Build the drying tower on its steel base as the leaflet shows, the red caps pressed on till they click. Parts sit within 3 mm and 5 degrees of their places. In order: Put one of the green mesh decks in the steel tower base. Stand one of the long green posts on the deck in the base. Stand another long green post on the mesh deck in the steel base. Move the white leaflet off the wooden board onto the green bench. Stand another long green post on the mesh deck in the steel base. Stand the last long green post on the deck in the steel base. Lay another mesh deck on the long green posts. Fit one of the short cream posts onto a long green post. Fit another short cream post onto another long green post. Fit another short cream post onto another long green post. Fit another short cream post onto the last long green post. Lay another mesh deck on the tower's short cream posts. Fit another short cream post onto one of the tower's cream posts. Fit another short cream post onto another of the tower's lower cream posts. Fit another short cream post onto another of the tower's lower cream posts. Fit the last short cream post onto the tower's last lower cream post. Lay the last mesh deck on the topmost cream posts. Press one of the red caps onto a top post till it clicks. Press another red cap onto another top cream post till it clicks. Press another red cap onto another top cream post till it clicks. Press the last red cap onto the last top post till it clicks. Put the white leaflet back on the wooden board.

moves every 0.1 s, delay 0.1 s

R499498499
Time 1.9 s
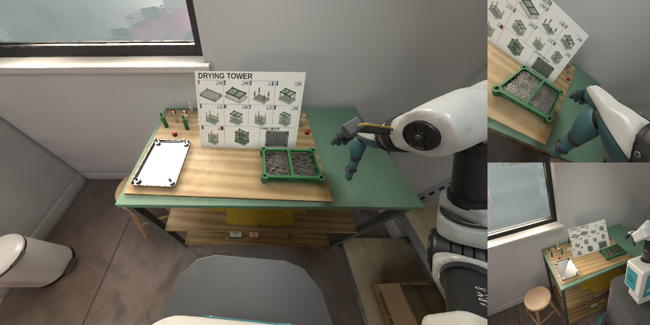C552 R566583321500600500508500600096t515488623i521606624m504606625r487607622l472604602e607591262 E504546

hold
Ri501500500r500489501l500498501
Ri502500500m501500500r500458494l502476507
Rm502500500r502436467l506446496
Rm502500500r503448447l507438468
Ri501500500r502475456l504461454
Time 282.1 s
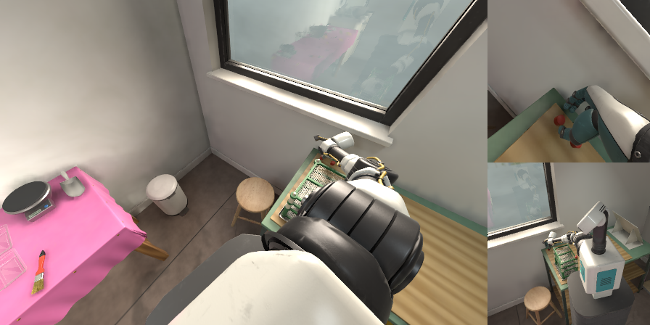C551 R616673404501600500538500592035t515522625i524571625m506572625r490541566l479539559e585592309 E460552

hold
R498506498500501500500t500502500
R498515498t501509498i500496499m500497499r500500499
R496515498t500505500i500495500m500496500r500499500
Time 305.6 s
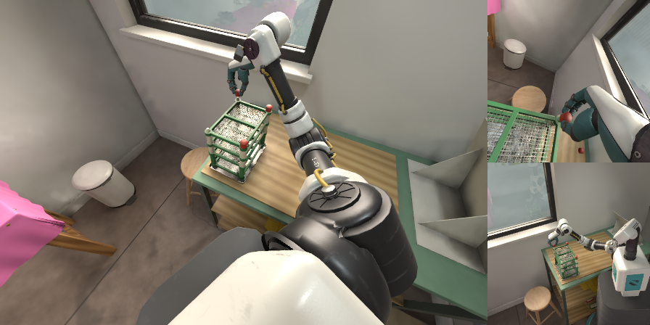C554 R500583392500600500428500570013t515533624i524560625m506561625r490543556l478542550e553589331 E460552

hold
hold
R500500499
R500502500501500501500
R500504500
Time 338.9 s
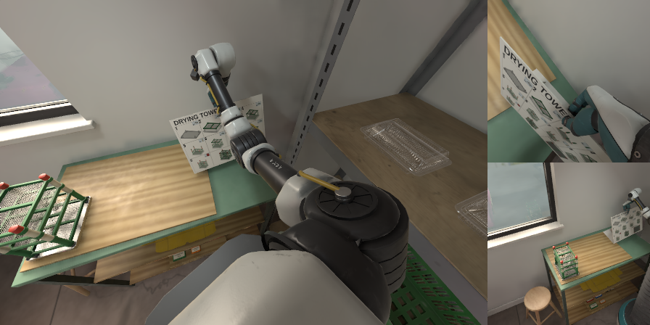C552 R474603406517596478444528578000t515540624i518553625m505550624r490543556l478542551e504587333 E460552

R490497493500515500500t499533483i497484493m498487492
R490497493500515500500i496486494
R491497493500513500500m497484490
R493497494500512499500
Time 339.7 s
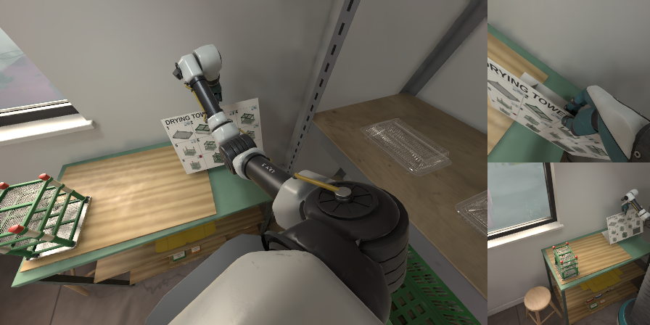C552 R467603402509596473474528593000t516540624i523553625m507552625r490543556l478542551e497588329 E460552

hold
hold
hold
R500497499
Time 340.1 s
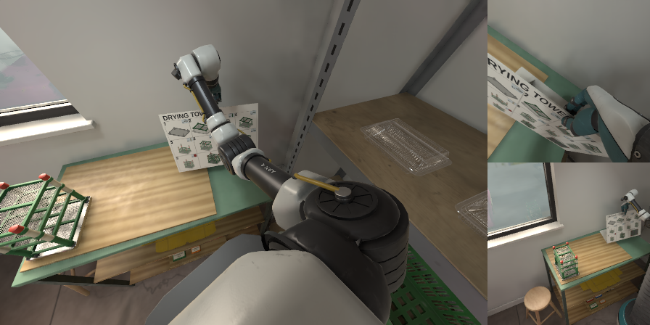C551 R467603402508596473475528593000t516540624i523552625m507552625r490543556l478542551e497588328 E460552

hold
R500497499
hold
hold
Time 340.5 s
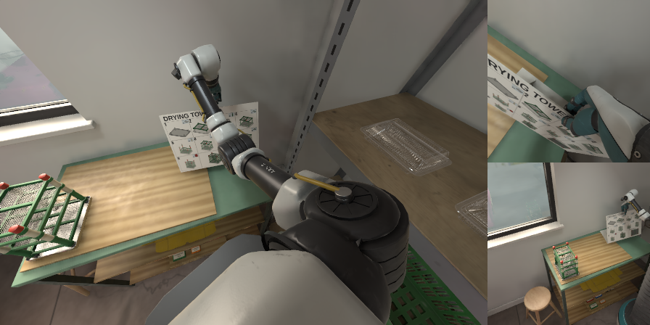C552 R467603402509596473475528593000t516540624i523552625m507552625r490543556l478542551e497587328 E460552

hold
B505505506
B514514516
R495498499 B523525526
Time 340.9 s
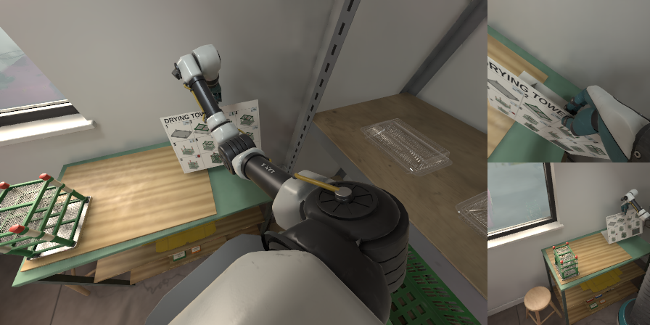C551 R467603402508596473475528593000t516540624i523552625m507552625r490543556l478542551e495587329 E460552

B531534535
B535539541
B538542545
B537541544
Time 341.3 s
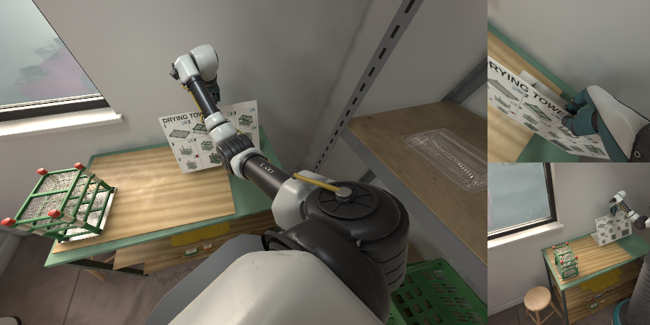C552 R465603402509596473475528593000t516540624i523552625m507552625r490543556l478542551e494587328 E460552

B535538541
B529532534
B521523524
B512513514
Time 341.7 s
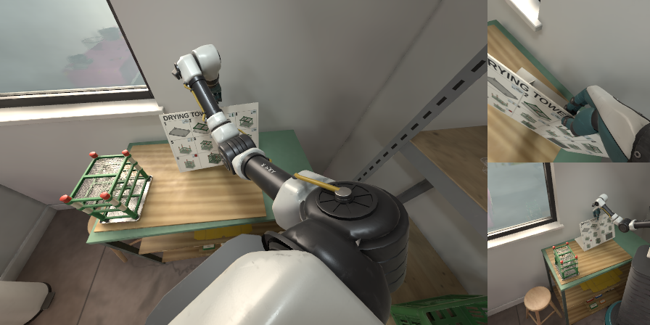C552 R468603402509596473475528593000t516540624i523552625m507552625r490543556l478542551e499588328 E460552

hold
hold
hold
hold
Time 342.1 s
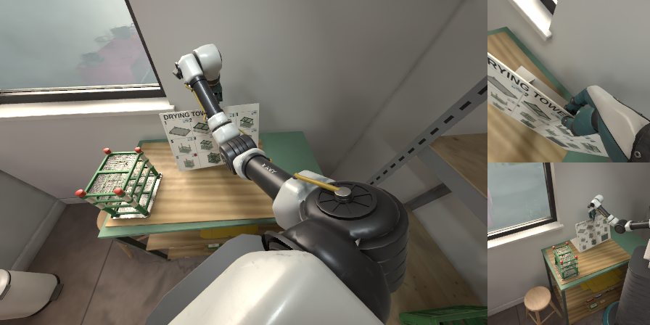C551 R468602402509596474475528593000t516540624i523552625m507552625r490543556l478542551e498588329 E460552

Rt499532483
hold
hold
hold
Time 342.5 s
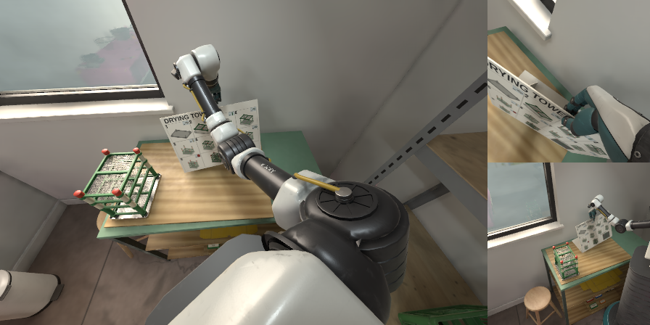C552 R467603402509596473475528593000t515540624i523552625m507552625r490543556l478542551e496587328 E460552

hold
hold
hold
R496499495500502500500
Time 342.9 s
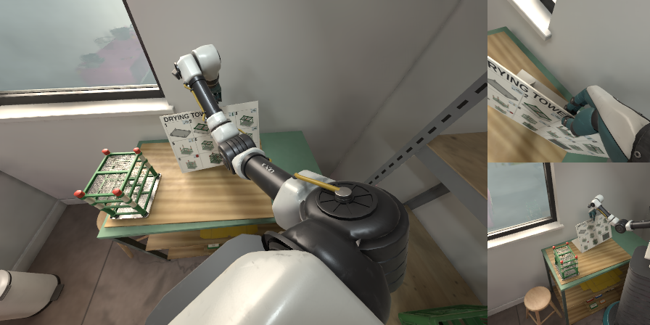C551 R467603402508596473475528593000t515540624i523552625m507552625r490543556l478542551e497587329 E460552

R492500492500504500500
R489502489500506500500
R487502487500508500500
R485504484500510500500
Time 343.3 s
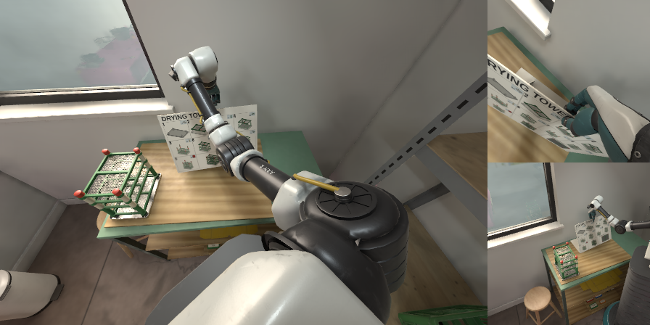C552 R465604400507596473480528594000t515540624i523552625m507552625r490543556l478542551e495588327 E460552

R484505483501511500500
R484505484501510500500
R485503486500509500500
R488502488500507500500
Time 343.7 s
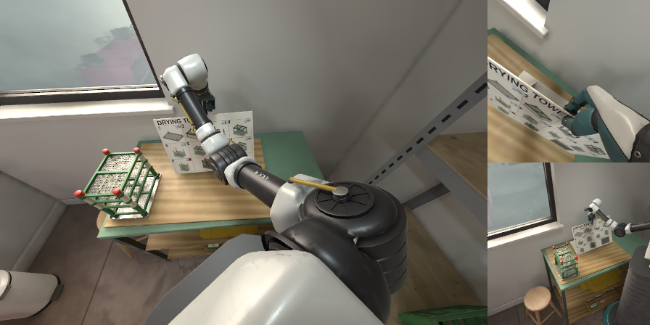C551 R458607395503596473493527596000t515540624i523552625m507552625r490543556l478542551e490592322 E460552

R492501490500505499500
R495500494500503499500
hold
hold
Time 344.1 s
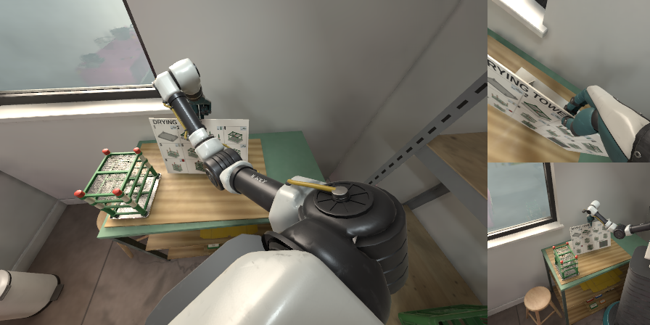C551 R455608391502596473501527596000t515540624i523552625m507552625r490543556l478542551e487592319 E460552

hold
R500497498
hold
R500498496500498501500
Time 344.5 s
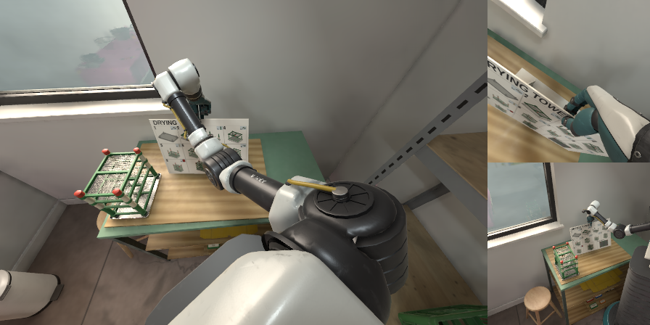C551 R455608392502596473501527596000t515540624i523552625m507552625r490543556l478542551e487592319 E460552

R500500494500496501500
R501502494500495500500
R500503495500496500500
R499506499
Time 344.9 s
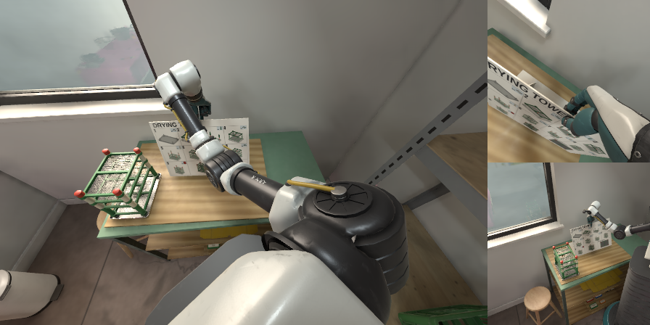C551 R455609390502596473497527596000t515540624i523552625m507552625r490543556l478542551e488594318 E460552

R499509504
R500509509
R500506512
R499503514
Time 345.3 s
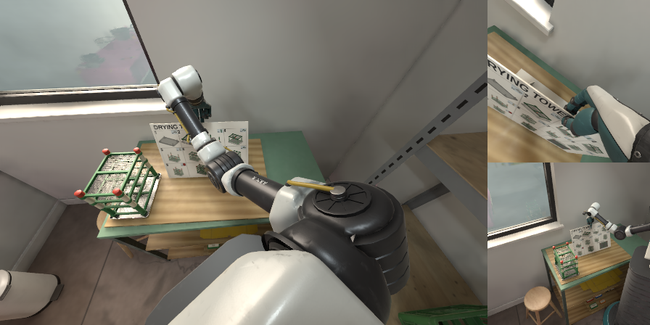C551 R454613392503596472495528596000t515540624i523552625m507552625r490543556l478542551e489595318 E460552

R499503514
R499503514
R499503514
R499504514
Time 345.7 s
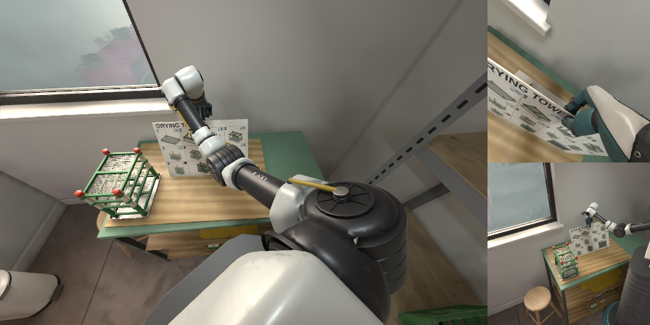C551 R454616398503596472495528596000t515540624i523552625m507552625r490543556l478542551e489590322 E460552

R499504513
R499505513
R499505512
R499505511
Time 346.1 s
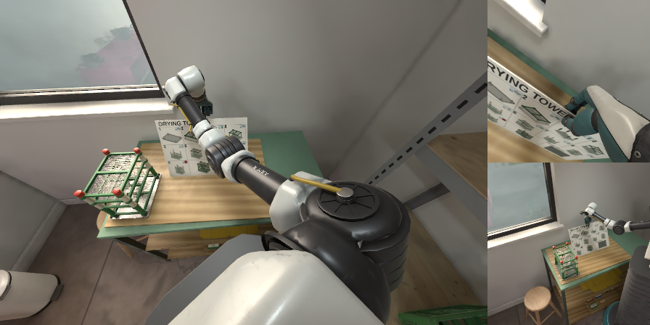C551 R454618405503596472495528596000t515540624i523552625m507552625r490543556l478542551e489585325 E460552

R500505509
hold
R500500500
hold
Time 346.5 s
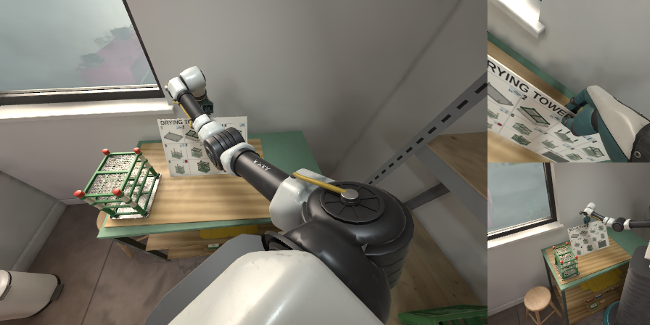C552 R454620409503596472495528596000t515541624i523552625m507553625r490543556l478542551e488580327 E460552

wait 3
Rt499517493i499493497m499491495
Rt500499500i500499500m500499500
Rt500498500i500502500m500502500
Rt500496500i500504500m500504500
Rt499490500i501511499m500511499r500499502l500499501
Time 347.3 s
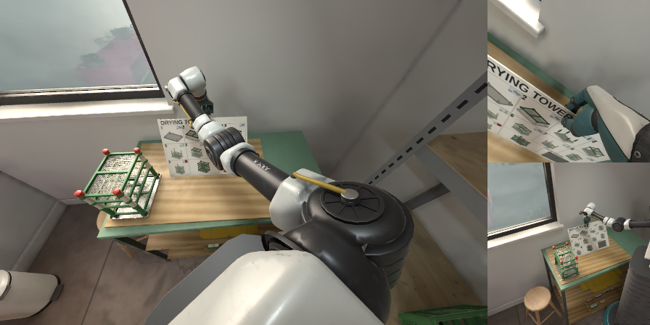C551 R453620409502596473495528596000t515539624i524554626m507554626r490543556l478542551e488580327 E460552

Rt500485500i500512499m499516499r500496504l501497503
Rt500489501i500516499m499516499r500499505l500499504
Rt500494500i499509500m499508500r500499503l500499503
Rt500499500i500502500m500500501r500501505l500501504
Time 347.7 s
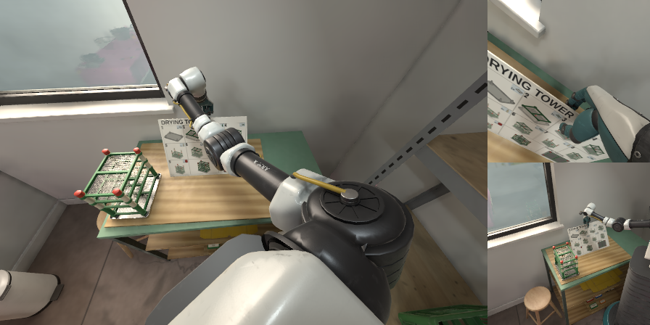C551 R453621409503596473495528596027t515526624i524567625m507569625r490540559l478540553e488580327 E460552

Rm500496501l501499504
Rl501499504
Rr500500502
R500492500t500492500i500508501m500508500
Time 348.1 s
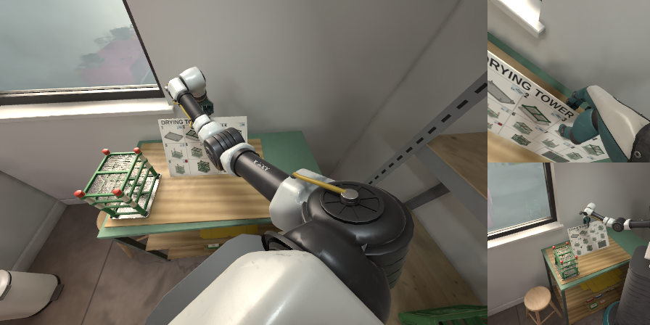C551 R453620409503596473495528596029t515525624i524569625m507569626r490541564l479539558e488580327 E460552

R500481503r500499501
R501470502501499500500r500499501
R504464495502499500500t500497500i500502500
R508460485504500500500
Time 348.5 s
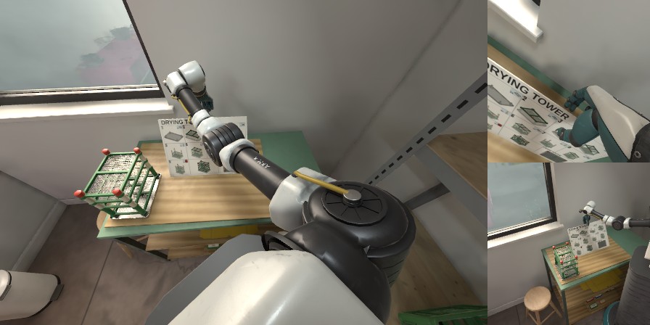C551 R454615410503596473495527596043t515518624i524576626m507576626r490541565l479539559e488577328 E460552

R512457477506500501500
R513459470508500501500
R515469462508500501500
R517485455509500500500
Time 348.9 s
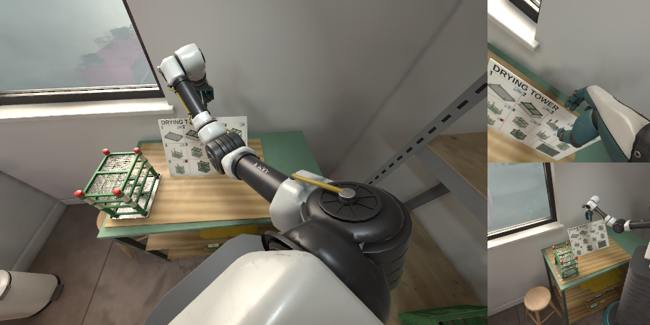C551 R458599403501598481494519598045t515517624i524577626m507577626r490540566l479539559e489585325 E460552

R519504451509500500500
R519515452509500500500
R516520462506500501500
R511516476504500500500
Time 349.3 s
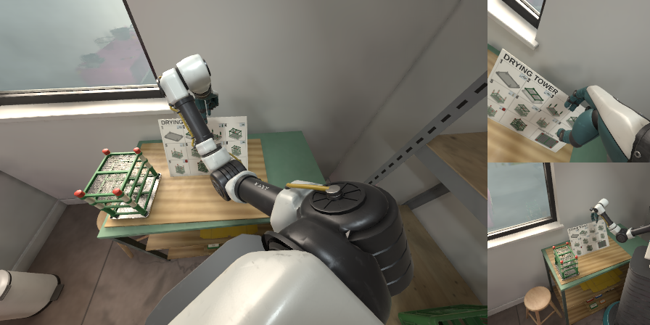C551 R465598386500600495495505600045t515517624i524577626m507577626r490540566l479539559e491603313 E460552

R505509489
hold
R499499499
hold
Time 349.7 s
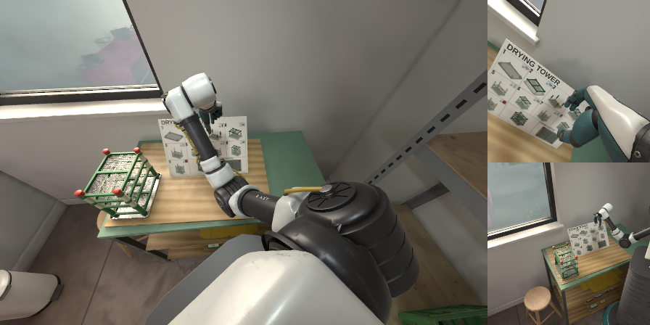C551 R468603381500600499495501600045t515517624i524577626m507577626r490540566l479539559e493610307 E460552

hold
hold
R499498498
R498499498
hold
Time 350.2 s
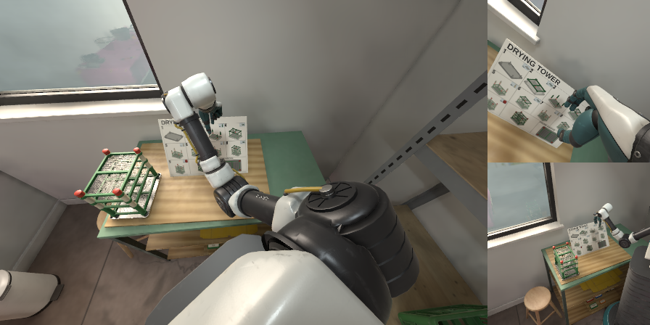C551 R467603381500600498495502600045t515517624i524577626m507577626r490540566l479539559e493609307 E460552

hold
hold
hold
hold
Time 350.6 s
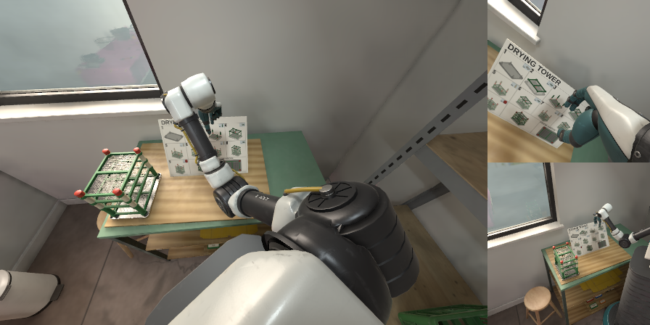C551 R467603380500600498495502600045t515517624i524577626m507577626r490540566l479539559e493609306 E460552

hold
hold
hold
hold
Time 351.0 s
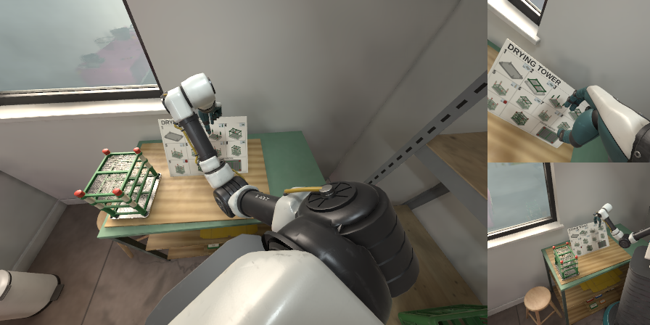C551 R467603380500600498495502600045t515517624i524577626m507577626r490540566l479539559e493609306 E460552

done
